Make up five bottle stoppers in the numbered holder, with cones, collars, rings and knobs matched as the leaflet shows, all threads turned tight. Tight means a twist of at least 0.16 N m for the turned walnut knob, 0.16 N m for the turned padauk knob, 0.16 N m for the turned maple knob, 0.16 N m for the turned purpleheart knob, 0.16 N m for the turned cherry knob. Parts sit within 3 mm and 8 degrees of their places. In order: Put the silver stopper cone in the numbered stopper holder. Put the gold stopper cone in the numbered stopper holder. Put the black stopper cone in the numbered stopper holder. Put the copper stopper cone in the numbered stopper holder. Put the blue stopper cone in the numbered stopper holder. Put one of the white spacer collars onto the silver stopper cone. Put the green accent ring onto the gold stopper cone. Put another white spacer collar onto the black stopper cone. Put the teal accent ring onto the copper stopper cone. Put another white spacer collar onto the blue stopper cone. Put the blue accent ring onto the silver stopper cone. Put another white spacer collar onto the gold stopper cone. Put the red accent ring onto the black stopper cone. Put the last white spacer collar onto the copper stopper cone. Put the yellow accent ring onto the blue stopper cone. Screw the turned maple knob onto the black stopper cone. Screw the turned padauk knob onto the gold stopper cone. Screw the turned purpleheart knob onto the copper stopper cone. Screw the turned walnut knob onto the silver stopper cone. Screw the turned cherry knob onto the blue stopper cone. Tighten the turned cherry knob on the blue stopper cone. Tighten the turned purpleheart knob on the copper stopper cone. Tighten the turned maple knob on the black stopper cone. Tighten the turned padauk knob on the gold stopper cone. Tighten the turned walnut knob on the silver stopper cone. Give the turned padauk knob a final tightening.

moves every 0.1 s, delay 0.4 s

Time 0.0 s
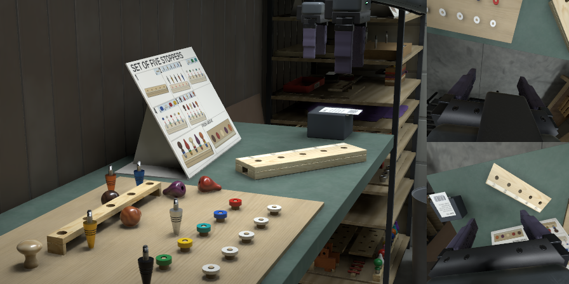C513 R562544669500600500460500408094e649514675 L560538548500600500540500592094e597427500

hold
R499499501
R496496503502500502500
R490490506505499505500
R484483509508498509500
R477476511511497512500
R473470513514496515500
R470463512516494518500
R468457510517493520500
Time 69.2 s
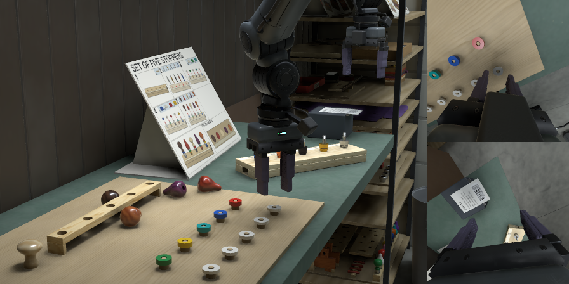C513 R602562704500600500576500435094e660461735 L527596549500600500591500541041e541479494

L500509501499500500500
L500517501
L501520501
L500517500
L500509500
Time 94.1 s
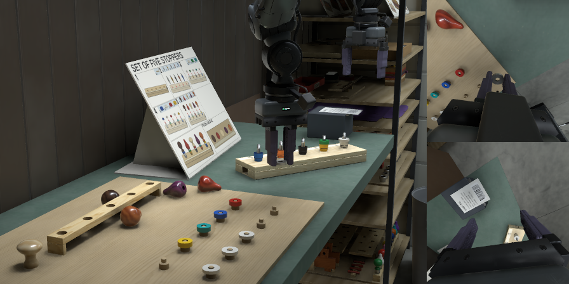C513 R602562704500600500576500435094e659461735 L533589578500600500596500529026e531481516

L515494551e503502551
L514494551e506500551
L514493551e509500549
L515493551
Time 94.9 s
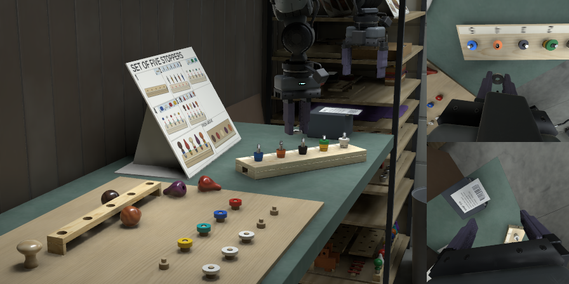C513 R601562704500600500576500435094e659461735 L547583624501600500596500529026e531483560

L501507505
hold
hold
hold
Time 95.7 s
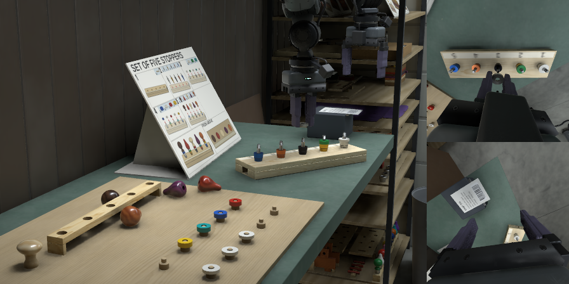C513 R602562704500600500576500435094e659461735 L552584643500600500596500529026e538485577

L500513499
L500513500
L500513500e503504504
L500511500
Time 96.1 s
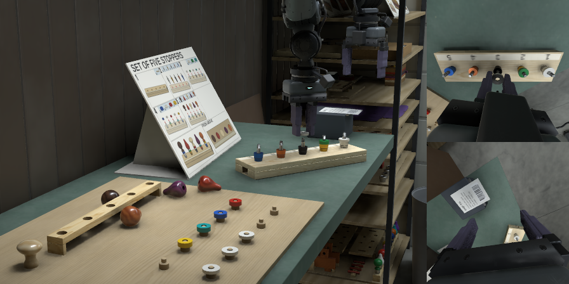C513 R602562704500600500576500435094e660461735 L553590642500600500596500529026e539489578

L500505500
L500502499
hold
hold
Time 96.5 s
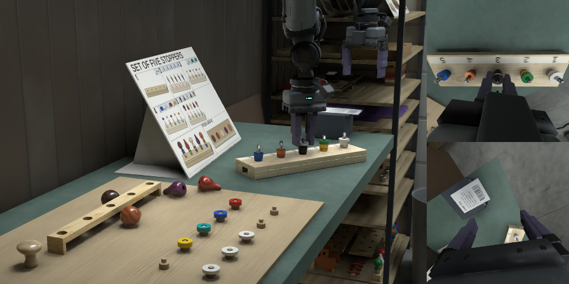C513 R602562704500600500576500435094e660461735 L552596642499600500596501529026e540492579

L500500500500500500512
hold
hold
hold
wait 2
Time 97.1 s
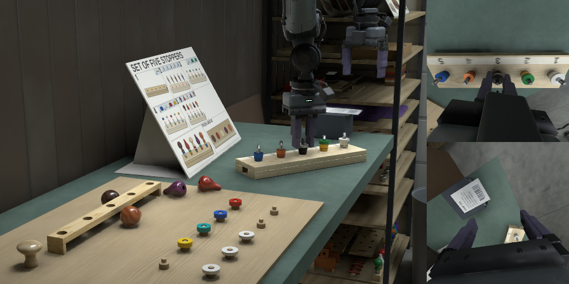C513 R602562704500600500576500435094e660461735 L553597642500600500596500529026e541492579

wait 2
L500490500
L499480497
L493475487
L487477474
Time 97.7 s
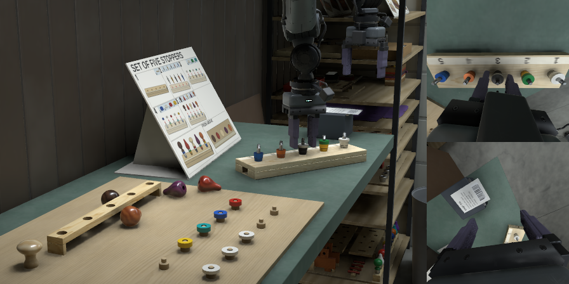C513 R602562704500600500576500435094e660461735 L553597642500600500596500529038e541492579

L481486462
L478495455e483489457
L477500452
L476500452
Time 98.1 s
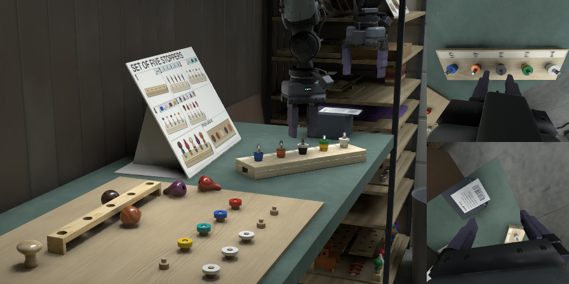C513 R602562704500600500576500435094e660461735 L551588638499600500596501529038e538488575

L476500451
L476500451
L476500452e498490456
L476500451
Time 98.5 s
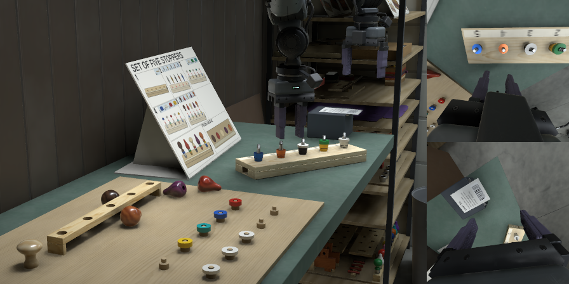C513 R601562704500600500576500435094e660461735 L541586618499600500596501529038e530483557

L477500452
L477501451
L476500452
L476499452e510492464
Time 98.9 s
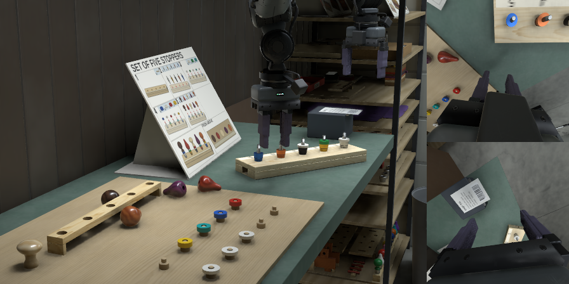C513 R602562704500600500576500435094e660461735 L530586597499600500596500529038e528480535

L476500451e511489466
L476500452
L476500451
L476499452
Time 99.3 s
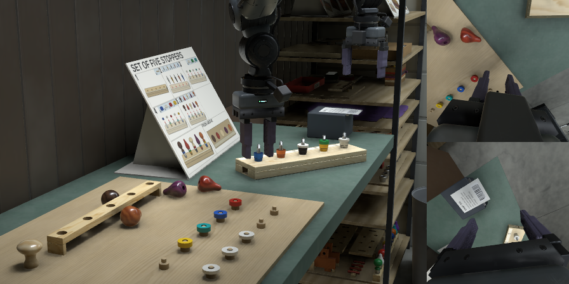C513 R602562704500600500576500435094e660461735 L519586575500600500596500529038e531478516

L476500452
L477500452
L477501452e509496485
L478503454
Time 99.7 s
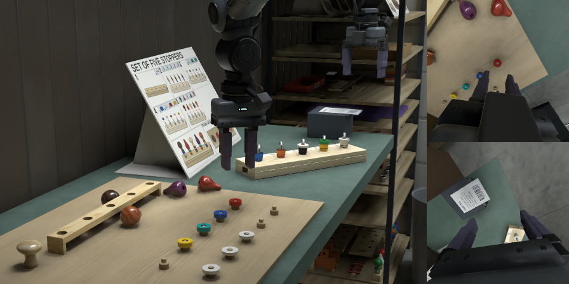C513 R602562704500600500576500435094e660461735 L508586553500600500596500529038e536474501

L482511465
L488520476
L494522489
L498518496
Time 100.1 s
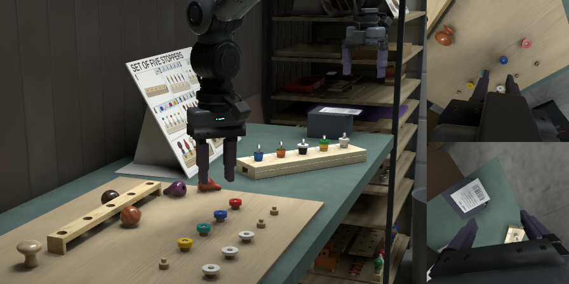C513 R601562704500600500576500435094e660461735 L496586530500600500596500529038e542473491

L500511499
hold
hold
hold
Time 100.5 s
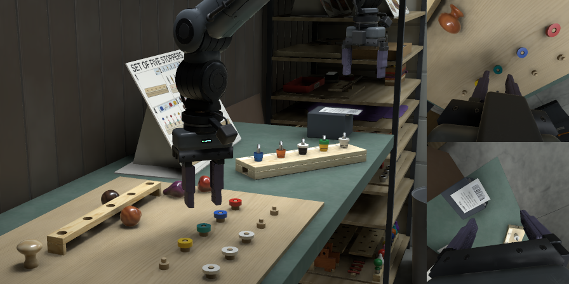C513 R602562704500600500576500435094e659461735 L493594523500600500596500529038e542476492

hold
L500509500
L500518500
L501521501499500499500
L500517501
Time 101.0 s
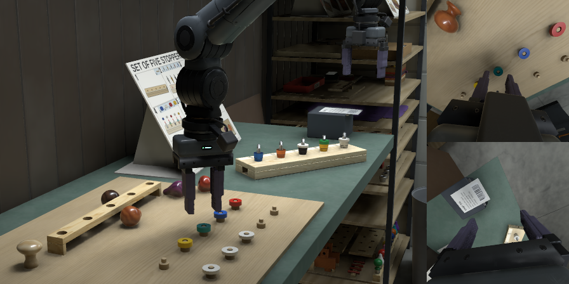C513 R602562704500600500576500435094e659461735 L493596523500600500596500529038e541477493

L500509500
L501503499
hold
L499500500500500500462
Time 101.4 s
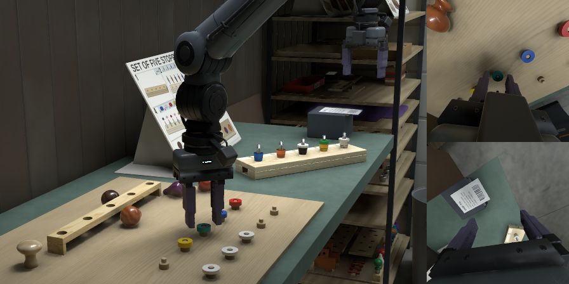C513 R602562704500600500576500435094e659461735 L493603523501600499596500529038e540481496

hold
hold
hold
hold
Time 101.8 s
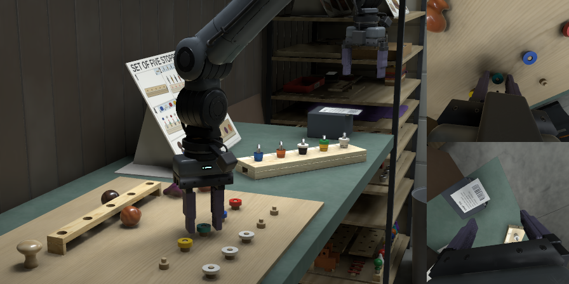C513 R601562704500600500576500435094e659461735 L493604523500600499596500529038e539482497

hold
hold
hold
L500490500
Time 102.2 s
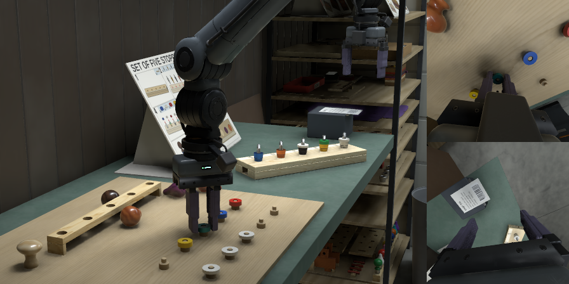C513 R602562704500600500576500435094e659461735 L493605523500600499596500529024e539482497

L501481503
L505476513e502485493
L510476524e501485496
L514482536e497490504
L517491544
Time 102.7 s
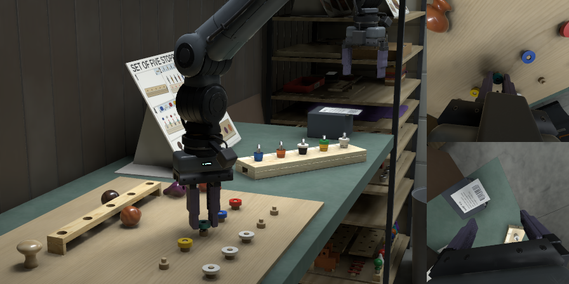C513 R602562704500600500576500435094e659461735 L493601523500600499596500529024e540481496

L519495549
L520495548
L519494548e490500520
L519494548e488499525
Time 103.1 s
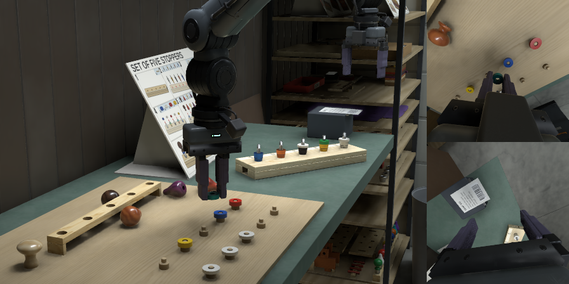C513 R601562704500600500576500435094e659461735 L498592536500600499596500529024e540476495

L519494548
L519494548
L518494548
L519494548e491502534
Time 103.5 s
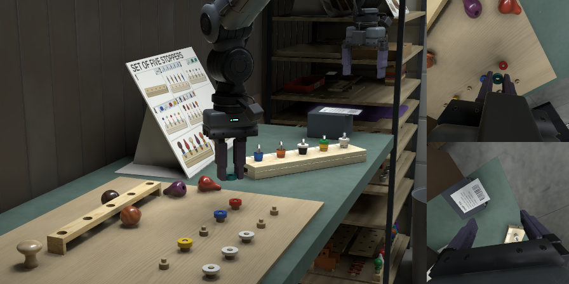C513 R602562704500600500576500435094e659461735 L507590557500600499596500529024e535477504

L519494547e492501536
L519494547e494502537
L519494548e496503539
L519494548e498503541
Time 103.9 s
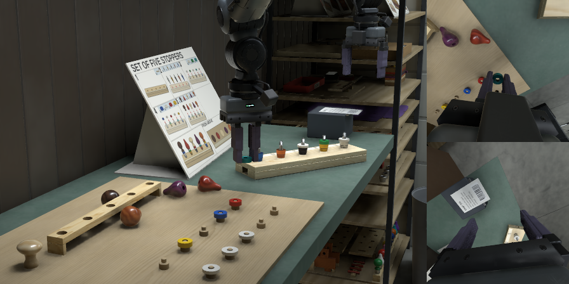C513 R601562704500600500576500435094e659461735 L515587578500600499596500529024e530478517

L518494548e500502543
L518494547
L519494548
L519494547
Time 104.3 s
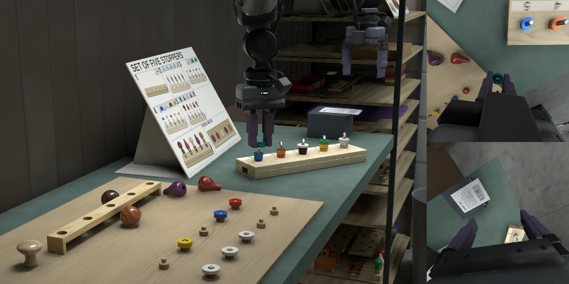C513 R601562704500600500576500435094e659461735 L524585600500600499596500529024e528479534

L517495543
L514497536501500501500
L509503523e507501523
L505508512
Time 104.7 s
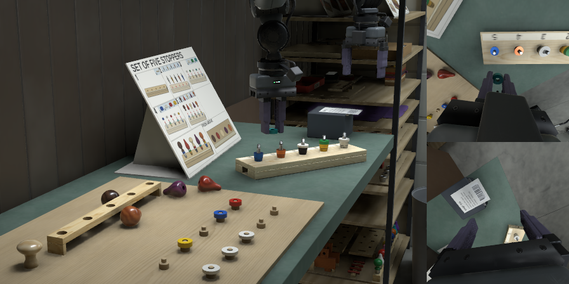C513 R602562704500600500576500435094e659461735 L533582621501600499596500529024e529481553

L501506504
L500502501
hold
hold
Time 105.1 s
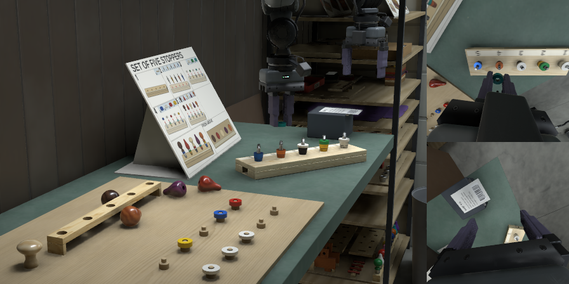C513 R602562704500600500576500435094e659461735 L538582634500600500596500529024e533482568

L501509499
L501517499
L501518500
L500515500
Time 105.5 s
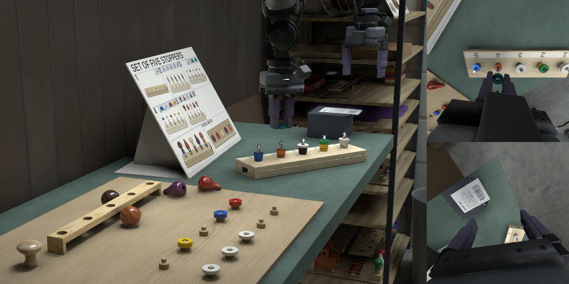C513 R601562704500600500576500435094e660461735 L538583635500600500596500529024e533482569

L500514499500500500500
L500514500
L500513500
L500511500
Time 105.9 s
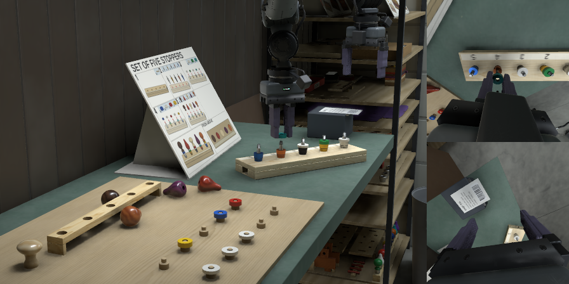C513 R602562704500600500576500435094e660461735 L539590635500600500596500529024e535486570

L500506500
hold
hold
L501501500500500500512
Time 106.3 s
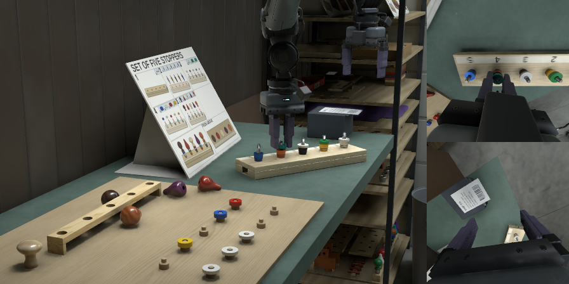C513 R602562704500600500576500435094e660461735 L539596635500600500596500529024e536490571

hold
hold
hold
hold
hold
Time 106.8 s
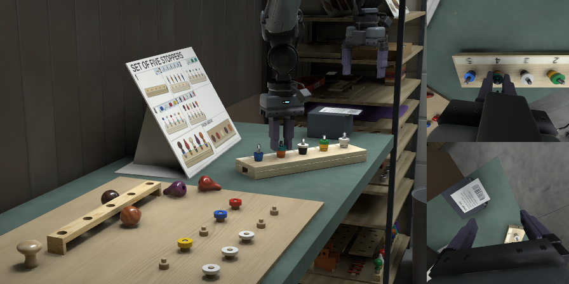C513 R601562704500600500576500435094e660461735 L538596635500600500596500529024e536491571

hold
L499489499
L499480496
L495477484
L493479469500500499505e486484471
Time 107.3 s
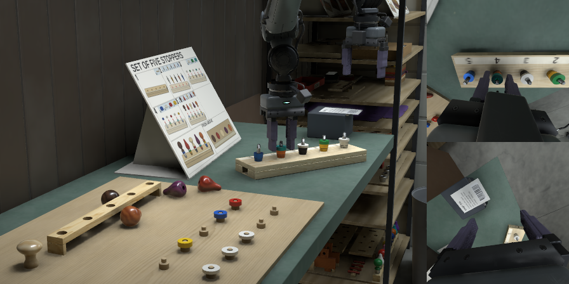C513 R602562704500600500576500435094e660461735 L539597635500600500596500529036e536491571

L490488457e486485460
L489496450500500500500
L489500447
L489500447
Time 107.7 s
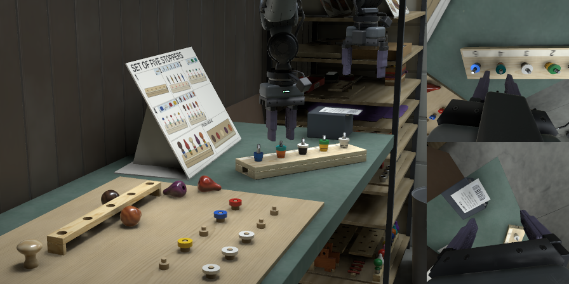C513 R602562704500600500576500435094e660461735 L537589630500600500596500529036e533487567

L488500447
L488500447e502492451
L489500447e505491453
L488500447e508491453
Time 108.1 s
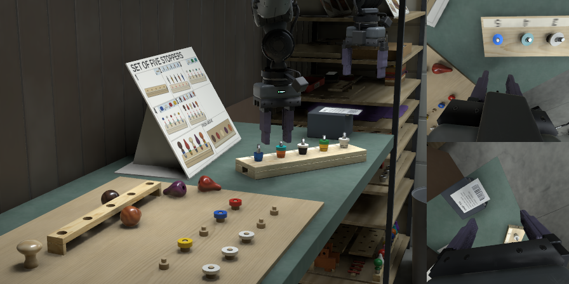C513 R602562704500600500576500435094e660461735 L532586608500600500596500529041e528482546

L488501447
L489500447
L489500447
L488500447
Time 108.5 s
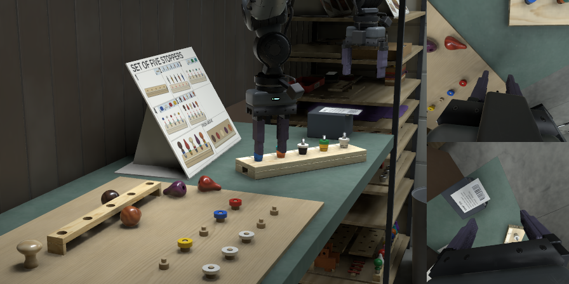C513 R601562704500600500576500435094e660461735 L527586584500600500596500529041e529479524

L488500447e520493463
L489500447e521492466
L488500448
L488500447
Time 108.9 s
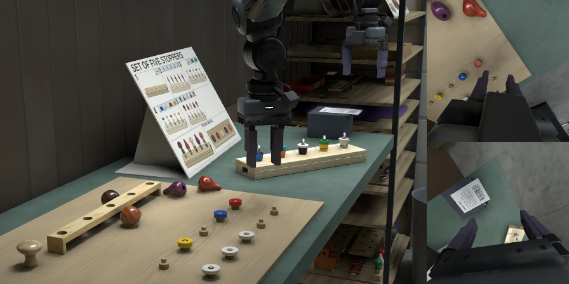C513 R602562704500600500576500435094e660461735 L522586560500600500596500529041e535476503

L489500448
L489502450
L491511461
L494520473
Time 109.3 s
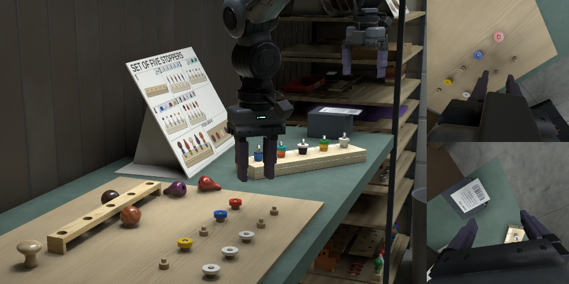C513 R602562704500600500576500435094e660461735 L516586537500600500596500529041e545473487

L497522487
L500519495
L500511500
L500503500
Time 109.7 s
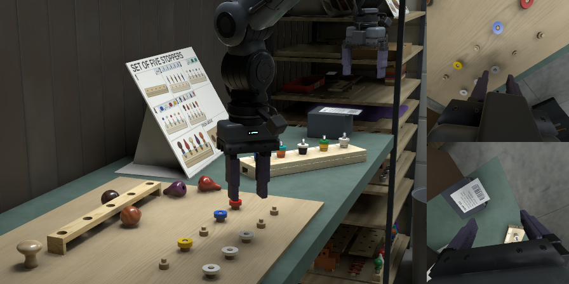C513 R602562704500600500576500435094e660461735 L512590517500600500596500529041e553473478

hold
hold
hold
hold
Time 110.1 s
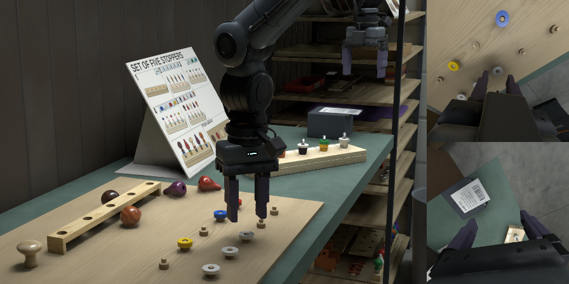C513 R602562704500600500576500435094e659461735 L512596515500600500596500529041e552476479

hold
L499500501
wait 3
L501509500
L501518500
L501521500
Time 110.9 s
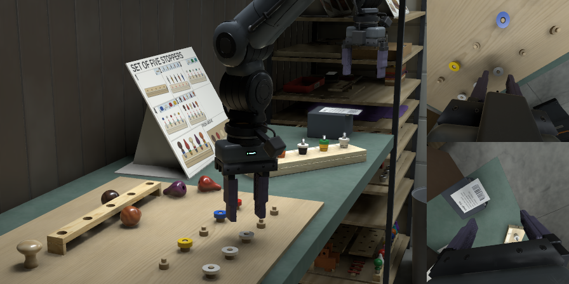C513 R602562704500600500576500435094e659461735 L511596515500600500596500529041e552476479

L501517499
L501510499
hold
L499500500
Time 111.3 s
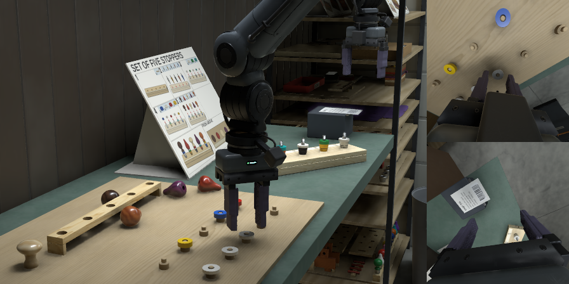C513 R602562704500600500576500435094e659461735 L512601515500600500596500529041e551477481

L499500500500500500460
hold
hold
hold
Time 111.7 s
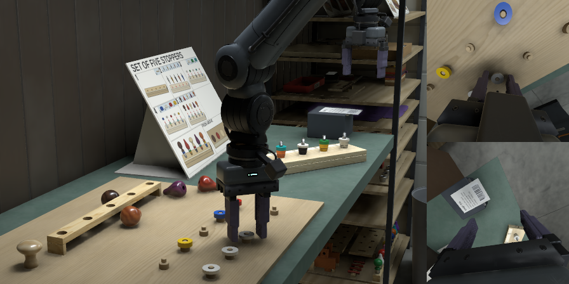C513 R602562704500600500576500435094e659461735 L512605515500600500596500529041e549480483

hold
hold
hold
hold
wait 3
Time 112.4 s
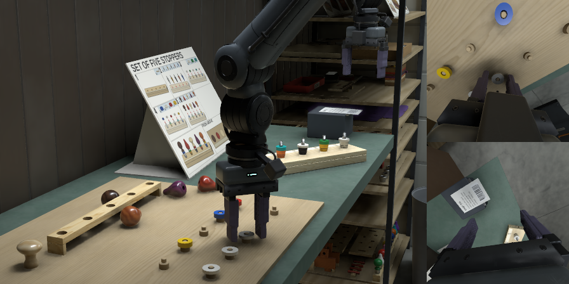C513 R602562704500600500576500435094e659461735 L512605515500600500596500529037e549480483

hold
L500490501
L501480503
L501475514
L503476528
L504482541e487495513
